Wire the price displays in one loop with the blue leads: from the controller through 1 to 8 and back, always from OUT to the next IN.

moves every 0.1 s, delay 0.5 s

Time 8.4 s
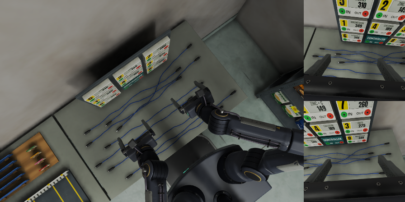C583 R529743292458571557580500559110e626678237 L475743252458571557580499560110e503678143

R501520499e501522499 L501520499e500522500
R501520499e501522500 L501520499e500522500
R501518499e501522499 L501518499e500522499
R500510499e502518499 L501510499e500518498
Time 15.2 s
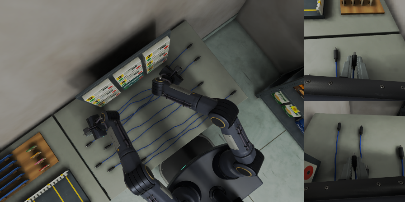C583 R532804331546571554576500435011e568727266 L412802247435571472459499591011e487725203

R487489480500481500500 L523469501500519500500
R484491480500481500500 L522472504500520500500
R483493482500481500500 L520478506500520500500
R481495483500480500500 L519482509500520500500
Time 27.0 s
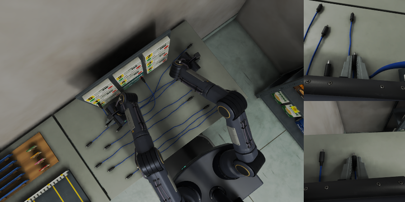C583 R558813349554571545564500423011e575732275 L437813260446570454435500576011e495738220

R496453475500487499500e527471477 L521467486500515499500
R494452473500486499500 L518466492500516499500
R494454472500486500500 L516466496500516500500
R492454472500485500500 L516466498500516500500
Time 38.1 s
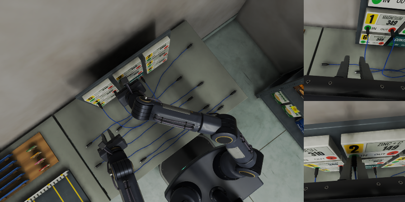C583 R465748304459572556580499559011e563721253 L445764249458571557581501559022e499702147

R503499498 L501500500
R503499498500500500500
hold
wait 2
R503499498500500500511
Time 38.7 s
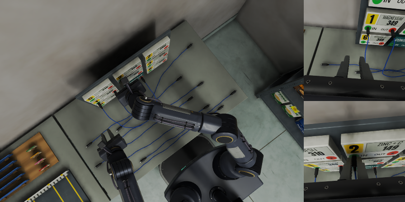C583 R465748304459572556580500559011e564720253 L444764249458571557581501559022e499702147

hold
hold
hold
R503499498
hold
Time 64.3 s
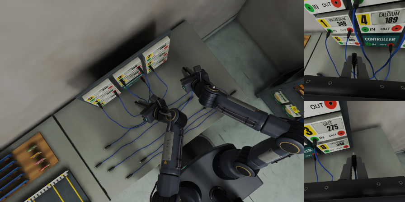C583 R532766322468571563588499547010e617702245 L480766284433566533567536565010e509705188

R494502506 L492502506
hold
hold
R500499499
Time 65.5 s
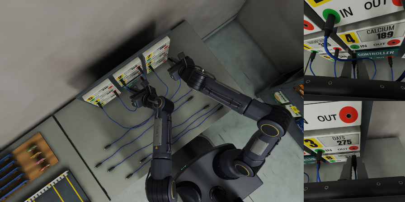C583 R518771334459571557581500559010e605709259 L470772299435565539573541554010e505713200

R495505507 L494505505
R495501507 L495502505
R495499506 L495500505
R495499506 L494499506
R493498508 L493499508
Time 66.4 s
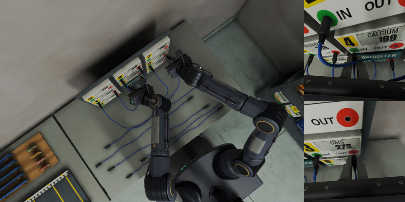C583 R515773338459571557581500559010e602711261 L467773301435565540574541554010e504715202

hold
R499499501501500501500 L498499501501501500500
R501499497 L501499497500500500500
R502499497501500500500 L502499497
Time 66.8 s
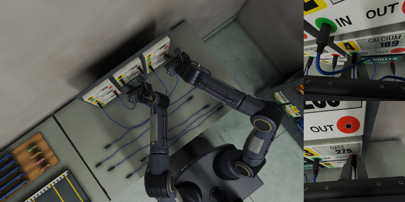C583 R514773339459572556581500559010e600712264 L465773303435566538574541554011e503717205

R501499497
hold
hold
R501499497499500500512 L501499497500500500512
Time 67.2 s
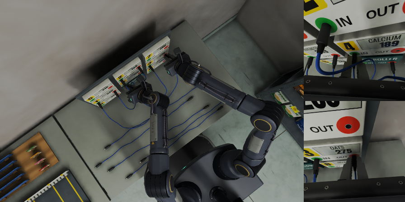C583 R514773339459572556581500559010e600712263 L465773303436566538574541554011e503717204

hold
R501499497500500500500
hold
hold
hold
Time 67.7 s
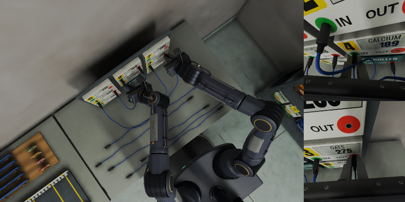C583 R514773339459571557581499559010e601711263 L465773303435566538573541554011e504716204

R502497497 L502497498
R505492492 L507493494501500500500
R512485484501502501500 L514487485502499500500
R520481475501504501500 L518482474503496500500
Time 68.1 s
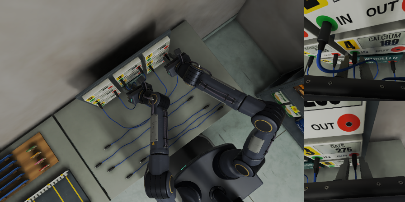C583 R514773339459572557581500559022e601711262 L466773302435566538573541554023e504716203

R526480468501509501500 L517481463504491498500
R530485467501514500500 L511484455505487496500
R530490469500518500500 L503490452506483495500
R529495474500519500500 L497494454506482495500
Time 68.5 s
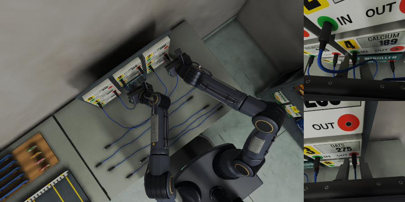C583 R515772338459572557581500559022e602710261 L467772302435566538574541554023e504715202

R525500481500519500500 L492500460506482496500
R522504486500519500500 L488504464505482497500
R520507490499520500500 L485507467505482498500
R519510493499520499500 L481509469505481498500
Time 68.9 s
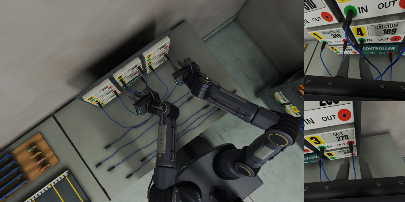C583 R525765326465570562587500549022e610704250 L473765288433565535568536564023e507707191

R517511495500520499500 L479511472505481499500
R516512496500520500500e487502507 L477512473505481499500
R516512497500519500500 L479512474505482500500e493502500
R516513497500519500500 L478512473505482500500
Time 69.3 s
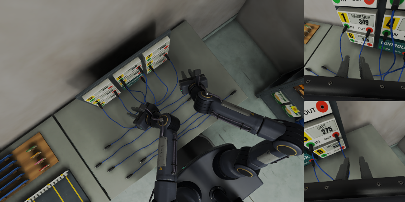C583 R536765318483570569597501523022e613701244 L471765271429567523551526582023e508703182

R515513497500519500500 L478513473505482499500
R515512497500519500500 L478512474504482499500
R516512497500520500500 L478512474504482500500
R516512497500519500500 L479512475505482500500
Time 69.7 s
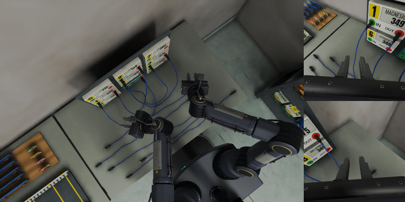C583 R543769316504570571600500494022e609702245 L462769259426567508527518594023e507703180

R516513497500519500500 L479513474505482499500
R516513497500519500500 L479513474505482499500
R515517497500519500500 L480517476504482500500
R514524497500519500500 L482524478504482500500
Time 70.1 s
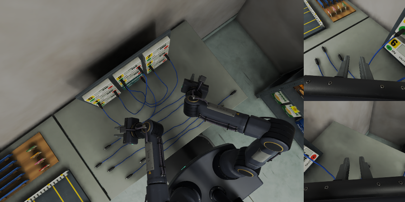C583 R550775315523570567594500467022e603703247 L453775248427568493501511599023e504704180

R511533498500518500500 L485532482503483500500
R507539498500516500500 L490539487502486500500
R504537499500512500500 L495537493501489500500
R502529499500508501500 L499529497501493500500
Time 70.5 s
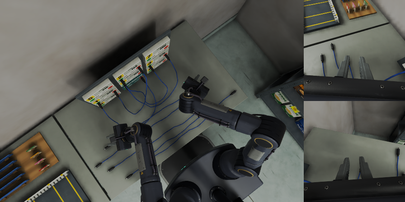C583 R556781314541571558582500442022e596705250 L444780237431569479475505597023e501705181

R502516499 L501516499501496500500
R501506498500501500500
L501500499
hold
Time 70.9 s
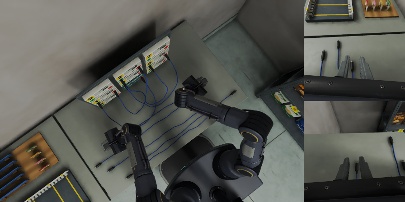C583 R561793313554570546564500423022e587710255 L437793230438570466453501588023e497709188

hold
hold
hold
R501499500 L501499500
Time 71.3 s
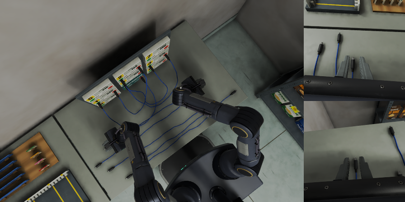C583 R561802313558570541558501418022e582713258 L437802230440571462446500584023e496713194

hold
R501499500
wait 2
R502507499 L501507499500501500500
R502515499 L500515498
R502520500499500500500 L500520498
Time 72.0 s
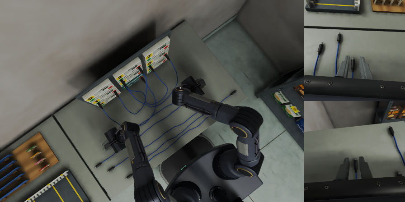C583 R561802313558570541558500418022e582713258 L437802230440571462446500584023e496713194

R502520500 L500520499500501500500
R502517499 L500517499
R501513499 L501513499
R500506499 L501507499500500500500
R500502499
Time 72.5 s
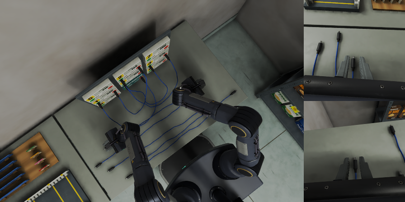C583 R562805313558570541558500418022e581714259 L437805229440571463447500585023e495714195

hold
R501499499500500500478 L501499499500500500478
hold
hold
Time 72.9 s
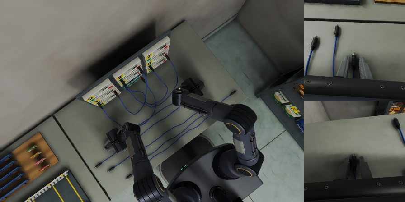C583 R562812314558571541558500418022e578717261 L436812229440571463448500585023e495717199

hold
hold
hold
hold
hold
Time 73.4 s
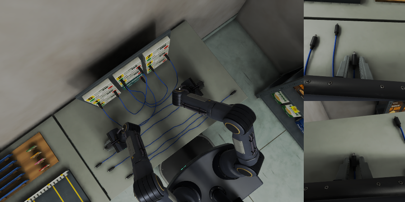C583 R562813313558571541558500418022e577717261 L437813229440571463448500585023e494717199

R499492499500498500500e506497500 L501492500500502500500
R498484498500495500500 L501483500500504500500
R496472496500491500500 L503469501500508500500
R492464494500488499500 L504458502500511500500
R487461492499486498500 L506451502500513500500
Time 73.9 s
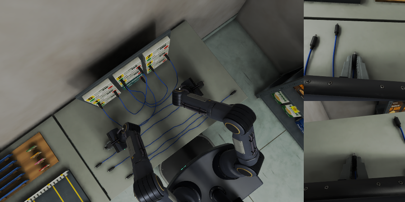C583 R562813313558571541558500418011e577717261 L437813229440571463448500585010e495717199

R483463490499485497500 L507448503500515500500
R481465490499484497500 L509446504500515501500
R480467490498484496500 L509447504500515501500
R479467489498484496500 L510446505500515500500
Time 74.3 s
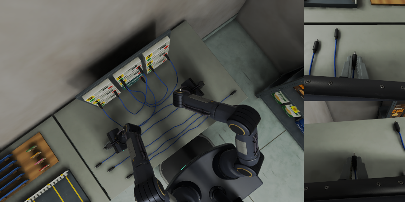C583 R561807313555571545564500423011e582714259 L437806230438571467453500588010e496713194

R479469489498484496500 L509448505500515500500
R478469489498483495500 L509448506500516500500
R476470490498482495500 L509451508500516500500
R474473490499482495500 L508456510500516500500
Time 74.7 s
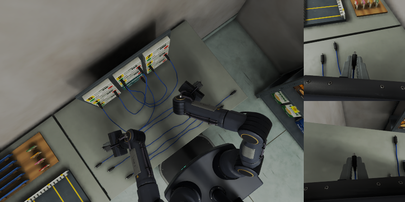C583 R554791309546570555579496438011e588708252 L440785231432571481472500596010e500704178

R472476490499482495500 L507460511500517501500
R471481491499482495500 L506467513500517501500
R470484492500482495500 L506473514500517500500
R469488493500482495500 L505479516500517500500
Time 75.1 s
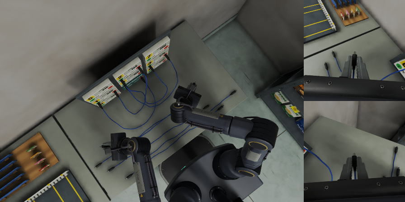C583 R545778305537569562591489459011e592705247 L444763234429571497495500600010e503700162

R468491493500481495500 L504484517500518500500
R467495494501482495500 L503491519500517500500
R467498495501482495500 L503495521501517500500
R466500495501482495500 L502499522501517500500
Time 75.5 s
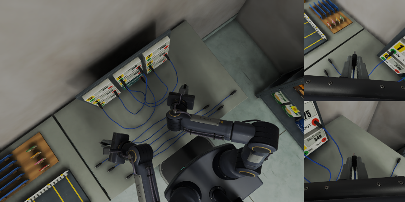C583 R533768301524568569597481485011e592704245 L446746239431571514520500598010e503700154

R466501495501482495500e488506506 L501500522500517500500
R465502497501482496500 L500502523500517500500
R464503501501482496500 L499504526500517500500
R467505509501484496500 L494505528500515500500
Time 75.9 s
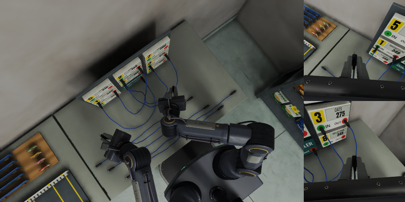C583 R519764298510567574596473511011e588704244 L448740246436571531544500590010e503700152

R471508517501486496500 L489508530500513500500
R477510525501489497500 L485510530500510501500
R482510528502492498500 L484510528501507501500
R489508523 L487507522501504500500
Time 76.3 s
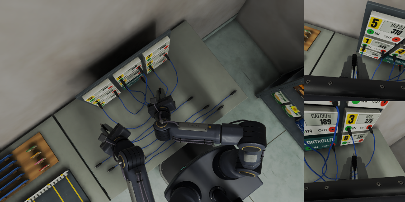C583 R504765297495565575587466535011e582707246 L448740256446571546565500576010e502700154

R493505516501498500500 L491505514
R498502509 L496502507500501500500
hold
hold
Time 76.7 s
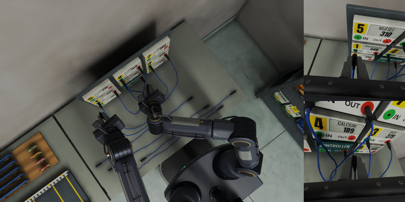C583 R491768303484565574576460551011e576711250 L443744269456571555578500563010e498702163

hold
hold
hold
hold
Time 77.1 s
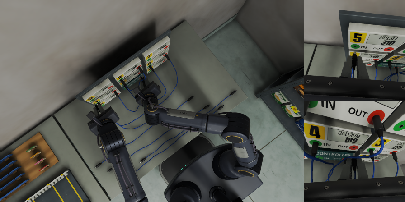C583 R487771311482564574574459554011e573714253 L439746276458571557580500559010e494705170

L501499499
hold
hold
hold
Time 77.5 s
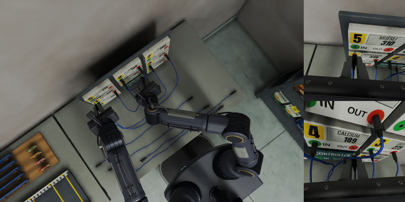C583 R487771311482564574574459554011e573714253 L439746276458571557581500559010e494705170

hold
hold
hold
hold
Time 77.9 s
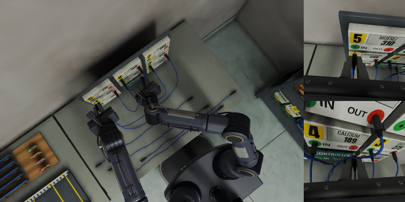C583 R487771311482564574574459554011e573714253 L439746276458571557581500559010e494705170

hold
R499503505 L499502503
R496506509 L496505506
R495505510 L495505508
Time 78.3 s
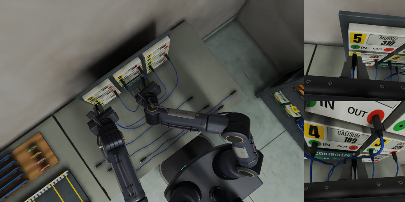C583 R487771311482564574574459554011e573714253 L439746276458571557581500559010e494705170

R496501508 L496502507
R497500507 L496499506
R496499507 L495499507
R494499509 L494500509
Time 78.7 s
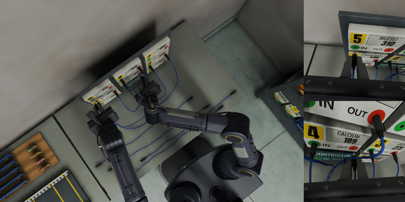C583 R487772312482564574574459554011e573715253 L438747276458571557581500559010e494705170

R492499511500499501500 L493499510
R493499510 L494499509
hold
L496499506
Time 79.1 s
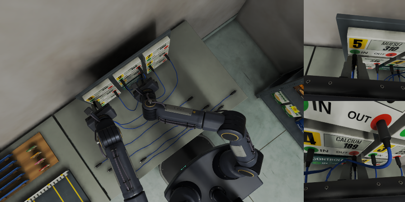C583 R484773316482564574574459554011e570717255 L436748280458571557581500559010e493706174

hold
hold
R499499502501499501500 L499499502501500501500
R501499498500499501500 L502499498
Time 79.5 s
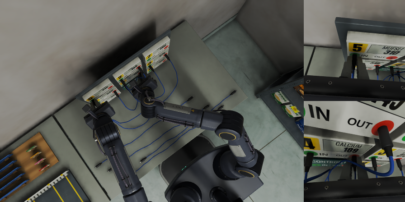C583 R483773317482566573574459554011e568719256 L435748281459572556580500559010e491708178

R502499497500500500500 L502499497500500500500
R502499498500500500500 L502499498
hold
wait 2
R501499498500500500511 L502499498500500500512
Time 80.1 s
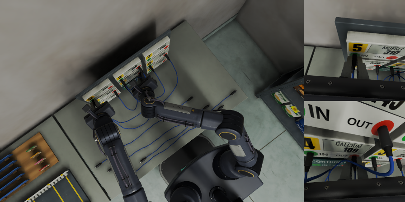C583 R483773317482566573574460554011e569719256 L435748281459572556580500559010e492708177

hold
hold
hold
hold
hold
